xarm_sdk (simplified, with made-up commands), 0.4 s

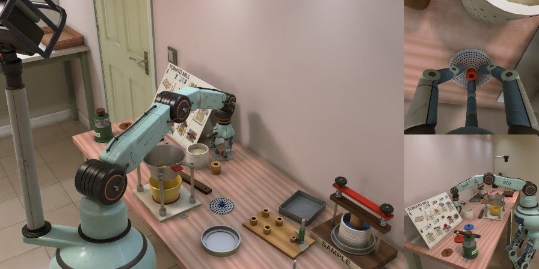R 612 -286 17, 0 0 -100, 90 43 0, 34, tips 0 -25 146, 21 13 146, -21 12 147. Base. Camera -1040 -518 1043, 86 17 -49, 19 -98 0
arm.set_servo_cartesian([611.8, -285.9, 17.3, 179.9, 0.3, 115.3])
arm.set_gripper_position(203)
arm.move_thumb(0.0, -25.3, 146.5)
arm.move_index(21.4, 12.5, 146.3)
arm.move_middle(-21.5, 12.3, 146.5)
base.move(0.0, 0.0, 0.0)

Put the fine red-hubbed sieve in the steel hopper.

arm.set_servo_cartesian([612.0, -287.3, 17.3, 179.9, 0.2, 115.3])
arm.set_gripper_position(11)
arm.move_thumb(0.0, -13.6, 144.9)
arm.move_index(10.9, 6.2, 143.8)
arm.move_middle(-10.0, 6.1, 144.0)
